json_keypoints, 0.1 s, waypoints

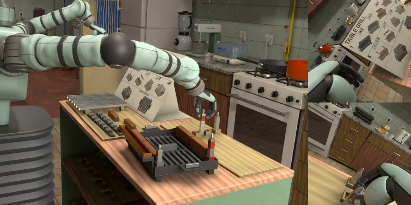R 647 -342 963, 5 24 -97, 97 -22 0, 8, tips 13 30 105, 18 51 105, 4 51 105. L 509 370 1117, 0 -1 -100, -90 44 0, 40, tips 13 -13 104, 18 -65 105, 3 -66 105. Base. Camera -73 -1350 1340, 44 86 -27, 89 -45 4
{"right": {"points": [641.1, -370.1, 1079.1, 633.3, -338.6, 962.6, 661.1, -345.0, 962.6], "thumb": [12.8, 30.0, 104.5], "index": [17.6, 51.1, 105.1], "middle": [3.6, 51.0, 105.2]}, "left": {"points": [509.1, 370.7, 1237.4, 482.1, 382.8, 1117.4, 535.9, 356.8, 1117.5], "thumb": [12.9, -13.1, 104.3], "index": [17.8, -65.4, 105.2], "middle": [3.2, -65.6, 105.0]}, "base": [0.0, 0.0, 0.000]}

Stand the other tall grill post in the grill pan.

{"right": {"points": [640.6, -369.9, 1080.2, 637.3, -339.4, 963.7, 656.8, -344.1, 963.7], "thumb": [13.9, 42.4, 100.9], "index": [17.7, 44.3, 102.8], "middle": [4.0, 46.0, 103.4]}, "left": {"points": [508.7, 371.4, 1237.5, 481.7, 382.5, 1117.3, 535.9, 357.0, 1117.7], "thumb": [13.0, -12.9, 104.2], "index": [17.7, -65.4, 105.1], "middle": [3.3, -65.6, 105.0]}, "base": [-0.1, 0.7, 0.000]}
